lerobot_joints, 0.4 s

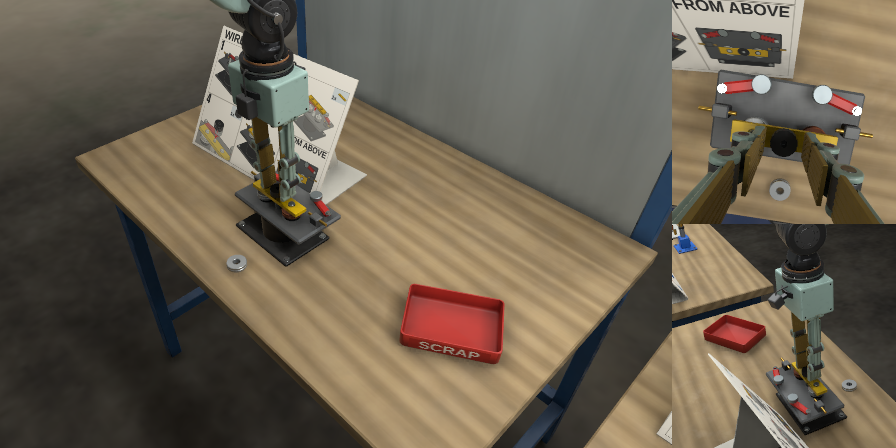R joints 10 43 92 0 45 168, 860 -145 137, 0 0 -100, 3 -100 0, 46. Torso joints 155. Camera 350 -854 802, 51 54 -67, 73 -69 0
{"j1.pos": 10.0, "j2.pos": 43.2, "j3.pos": 91.7, "j4.pos": 0.3, "j5.pos": 45.1, "j6.pos": 168.2, "grip.pos": 26, "t1.pos": 155.0}

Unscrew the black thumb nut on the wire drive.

{"j1.pos": 10.1, "j2.pos": 43.3, "j3.pos": 91.9, "j4.pos": 0.3, "j5.pos": 44.7, "j6.pos": 168.1, "grip.pos": 3, "t1.pos": 155.0}
